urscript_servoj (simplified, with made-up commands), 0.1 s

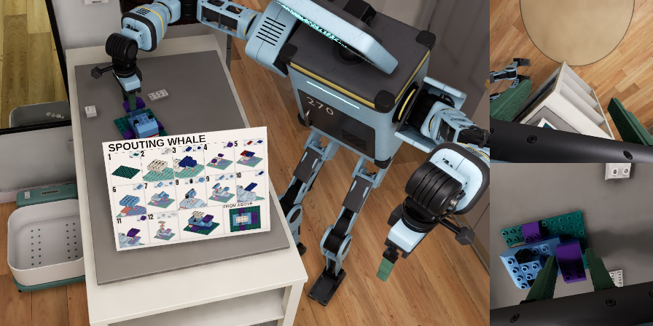R joints -17 94 43 97 93 -90 32, 413 -556 106, -2 0 -100, -37 -93 1, 40. L joints 151 34 -106 45 107 -114 -86, 583 395 380, 0 0 -100, 100 -10 0, 110. Torso joints 414. Base. Camera 1278 474 1296, -56 -37 -74, -61 79 6
right: servoj([-0.2979, 1.6479, 0.7483, 1.7012, 1.6292, -1.5787, 0.5653])
right: rq_move(162)
left: servoj([2.6324, 0.5977, -1.8431, 0.7782, 1.8692, -1.9837, -1.4939])
left: rq_move(0)
set_torso([0.414])
set_base([0.000, 0.000, 0.0000])

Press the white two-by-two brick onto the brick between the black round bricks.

right: servoj([-0.2674, 1.6730, 0.7622, 1.6435, 1.6526, -1.6224, 0.5347])
left: servoj([2.6310, 0.5963, -1.8433, 0.7761, 1.8691, -1.9835, -1.4947])
set_base([0.000, 0.000, -0.0001])
